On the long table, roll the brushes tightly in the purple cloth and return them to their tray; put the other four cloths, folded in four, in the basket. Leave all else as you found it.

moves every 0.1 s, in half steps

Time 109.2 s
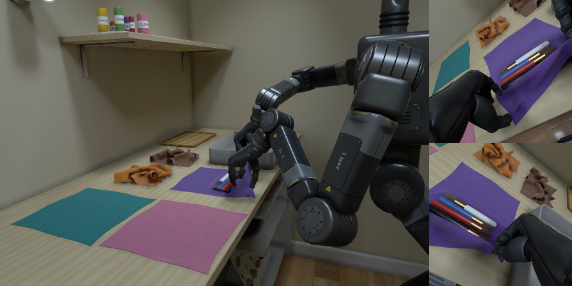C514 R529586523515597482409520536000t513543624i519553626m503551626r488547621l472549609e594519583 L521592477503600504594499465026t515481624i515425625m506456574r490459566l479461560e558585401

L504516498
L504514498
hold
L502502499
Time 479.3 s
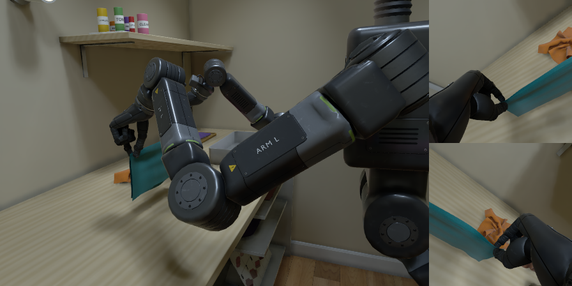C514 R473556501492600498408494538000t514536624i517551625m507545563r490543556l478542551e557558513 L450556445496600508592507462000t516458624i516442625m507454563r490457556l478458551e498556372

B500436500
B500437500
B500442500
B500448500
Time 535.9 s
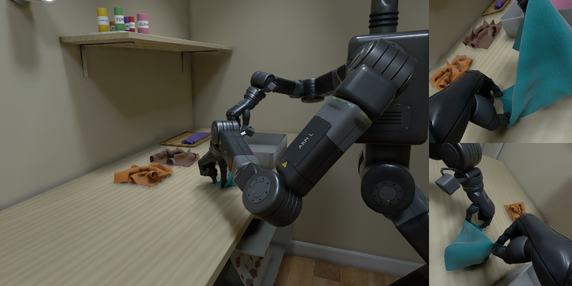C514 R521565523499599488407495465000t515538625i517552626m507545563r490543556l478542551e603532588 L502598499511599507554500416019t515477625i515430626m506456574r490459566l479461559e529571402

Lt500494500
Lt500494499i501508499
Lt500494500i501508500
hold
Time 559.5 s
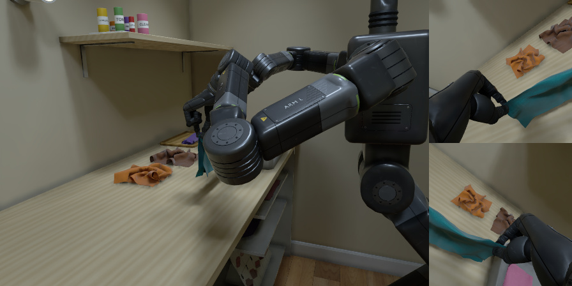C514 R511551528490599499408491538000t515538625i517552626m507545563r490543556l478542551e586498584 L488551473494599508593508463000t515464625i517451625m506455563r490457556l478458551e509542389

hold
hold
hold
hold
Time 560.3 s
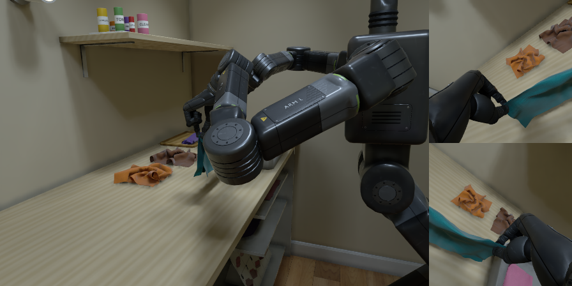C514 R511551528490599499408491538000t515538625i517552626m507545563r490543556l478542551e586498584 L488551473494599508593508463000t515464625i517451625m506455563r490457556l478458551e509542389

hold
hold
hold
hold
R504498498 L506498498
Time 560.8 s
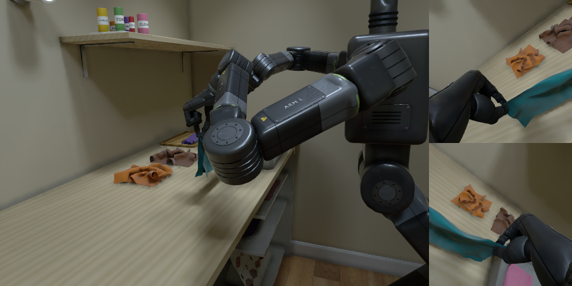C514 R511551528490599499408491538000t515538625i517552626m507545563r490543556l478542551e586498584 L488551473494599508593508463000t515464625i517451625m506455563r490457556l478458551e509542389

R518504492499500498500 L520504491
R537510484 L536510482
R553516477499500498500 L552516475499500498500
R562518473499500498500e505502502 L560518472
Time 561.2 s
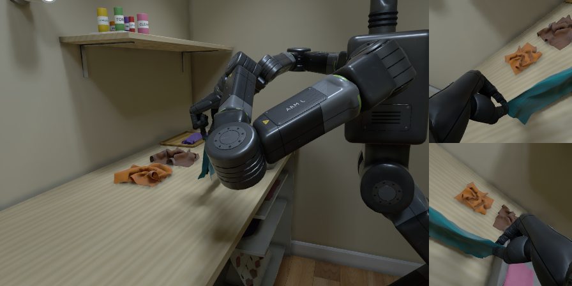C514 R517554526491600498408492538000t515538625i517552626m507545563r490543556l478542551e587499584 L494553470495600508593508463000t515464625i517451625m506455563r490457556l478458551e511544387

R564520472 L563520470497500497500e507502475
R562518473498500496500 L561518469e503486471
R555516476 L554516474498500496500e501484473
R546516480 L545516478e501488478
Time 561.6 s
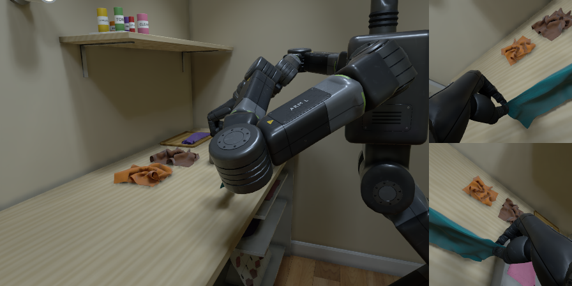C514 R529557520492600497408494538000t515538625i517552626m507545563r490543556l478542551e587500585 L507557464496600507593506463000t515464625i517451625m506455562r490457556l478458551e512543382

R524518490 L522518490e501490482
R500520500 L500518500e501490487
R485520506501500497500 L485520506
R482524508 L482522508
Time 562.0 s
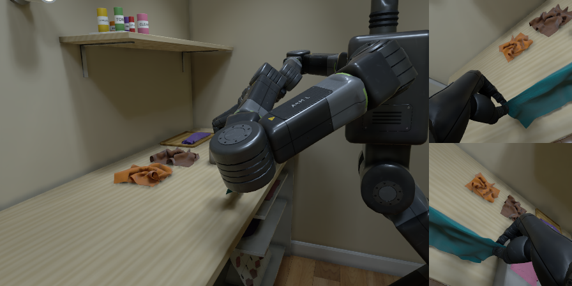C514 R531562520493600497408494538000t515538625i517552626m507545563r490543556l478542551e586502585 L508561463497600507593506463000t515464625i517451625m506455562r490457556l478458551e513541379

R482522508 L482524508499500498500
R481520511 L482522508
R481522511 L480522509
R479524511498500501500 L478522510
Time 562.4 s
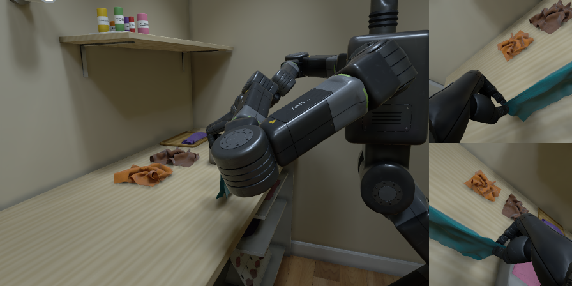C514 R527567522494600498408495538000t515538625i517552626m507545563r490543556l478542551e586505584 L504566465498600507593505463000t515464625i517451625m506455562r490457556l478458551e514543378

R476524510 L474524511
R472524512499500498500 L473524514499500498500
R472524512 L473524514
R471526515499500498500 L472526512499500498500
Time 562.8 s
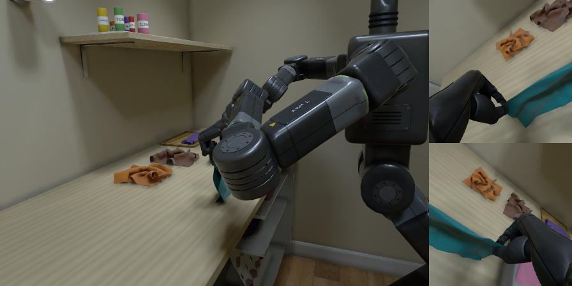C514 R521572524495600497408496538000t515538625i517552626m507545563r490543556l478542551e585508584 L499572468499600506593503463000t515464625i517451625m506455562r490457556l478458551e514545379

R471528515499500498500 L470528511499500498500
R469528514498500496500e489506494 L469528514498500496500
R469526514498500496500e489504494 L470528515498500496500
R469526514498500496500e489506494 L470528515498500496500e502514514
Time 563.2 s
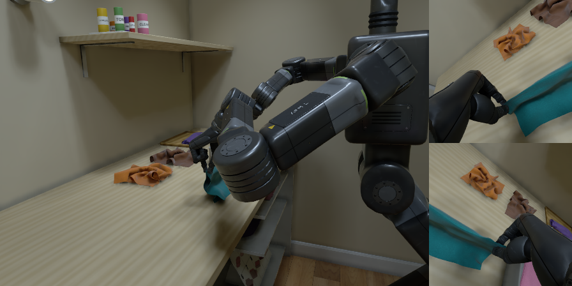C514 R516577527497600496407499538000t515538625i517552626m507545563r490543556l478542551e583510583 L493577470501600505593501463000t515464625i517451625m506455562r490457556l478458551e514546381

R470528515498500496500 L471528513498500496500
R471528515498500496500 L471528513500500496500
R471526513498500496500 L471526513500500496500
R471526513498500494500 L471526513498500496500
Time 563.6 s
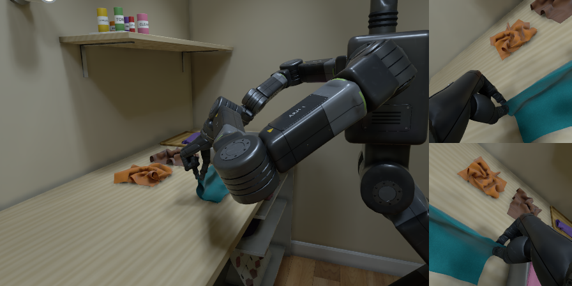C514 R508584530501600495407503538000t515538625i517552626m507545563r490543556l478542551e581512582 L486584473505600504593497463000t515464625i517451625m506455562r490457556l478458551e514549384

R471524513498498494500 L471524513498500494500
R472522512498498496500 L472522512498500494500
R474522511498500496500 L472520512498500496500
R475522513498500496500 L475520513498502496500
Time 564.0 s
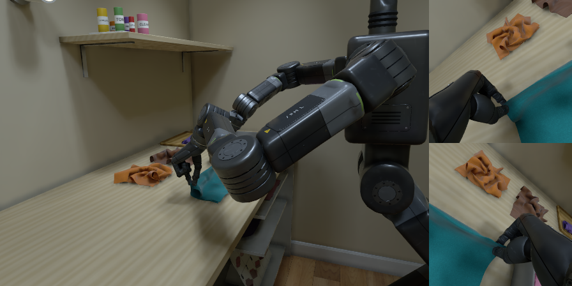C514 R503590532505600493407507537000t515538625i517552626m507545563r490543556l478542551e578515580 L480589476509600502592493463000t515464625i517451625m506455562r490457556l478458551e514550388

R474518511497500497500 L477518512498500496500
R476516510498500496500e484502489 L478518510498500496500
R478516510498500496500e481500486 L478516510498500496500
R478514510498500496500 L477514508498500496500
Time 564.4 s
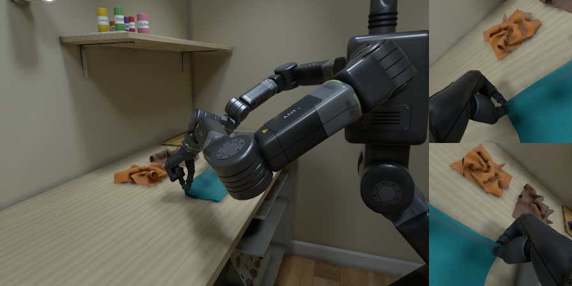C514 R497594535508599492407510537000t515538625i517552626m507545563r490543556l478542551e575516577 L475593478512599501592489462000t515464625i517451625m506455562r490457556l478458551e513550392

R479512511498500494500 L478512510498500494500
R481510511 L480512509
R487506506499500498500 L487506506
L496500502500500500500
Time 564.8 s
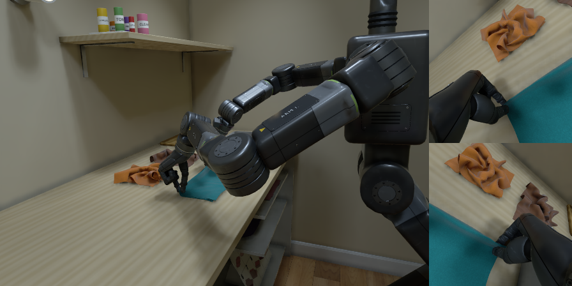C514 R494596537510599490408513536000t515538625i517552626m507545563r490543556l478542551e572517575 L471596480515599499592486462000t515464625i517451625m506455562r490457556l478458551e512550395

hold
hold
hold
R499498503t503532485i506469483 L498498501t503470487i506528485
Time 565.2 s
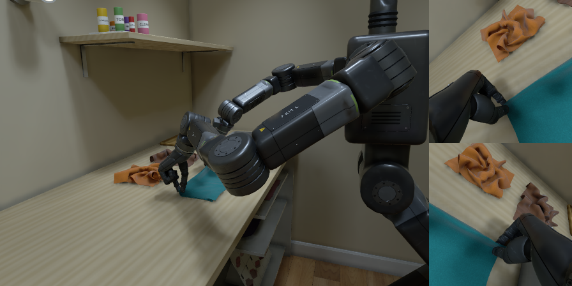C514 R493596536510599490408513536000t515538625i517552626m507545563r490543556l478542551e572517575 L471596480515599499592486462000t515464625i517451625m506455562r490457556l478458551e512550396

R495498504t502520491i503481491m500499503r500499502l500499501 L494498502t502481492i503516492m500501503r500501502l500501501
R491496504t501496498i500506499m500499506r500499504l501498506 L491496504501500502500t500503499i499491500m500502507r500502506l501501502
R489496505502500504500t500478500i498523500m500498508r501497507l501498505 L489494505502500504500t499519500i498475501m500500508r500503507l501502507
R486494504502500506500t499475499i497527499m500499508r500498507 L487492506503500507500t499523500i498471500m500499507r500501507l500502505
